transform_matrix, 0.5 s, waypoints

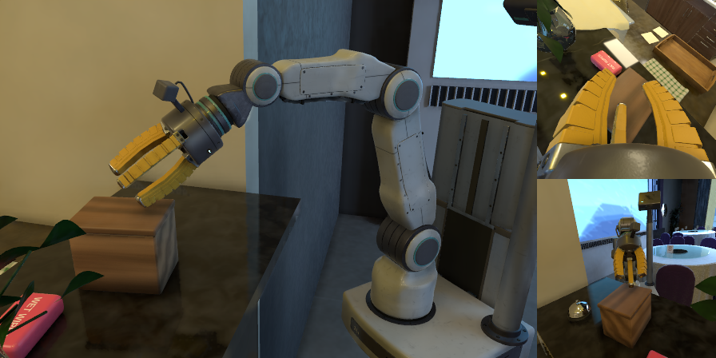R 619 -35 161, 85 -6 -53, 21 -88 43, 48. Camera 756 613 427, -46 -80 -38, -87 50 0
matrix: 0.491 0.209 0.846 0.619 0.471 -0.881 -0.055 -0.035 0.733 0.425 -0.531 0.161; gripper: 0.048

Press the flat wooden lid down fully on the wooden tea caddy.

matrix: 0.501 0.179 0.847 0.641 0.451 -0.889 -0.079 -0.054 0.739 0.422 -0.526 0.148; gripper: 0.047
